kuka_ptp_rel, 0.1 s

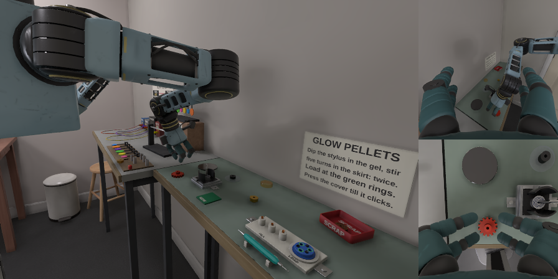R joints 84 27 -104 108 -120 79 13, 462 -66 57, 32 -9 -94, -27 -96 0, 27, tips 19 -22 109, 19 22 109, -19 22 109, -19 -22 109. L joints 26 37 -2 124 -76 67 -122, 443 94 381, 25 -96 -12, -97 -25 -4, 112, tips 19 66 131, 19 -66 131, -19 -66 131, -19 66 131. Torso joints 741. Base. Camera -57 -646 316, 73 64 -22, 66 -75 2

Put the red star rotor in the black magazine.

R: PTP_REL {A1 -0.14, A2 -0.01, A3 0.01, A4 -0.02, A5 -0.14, A6 0.01, A7 0.03}
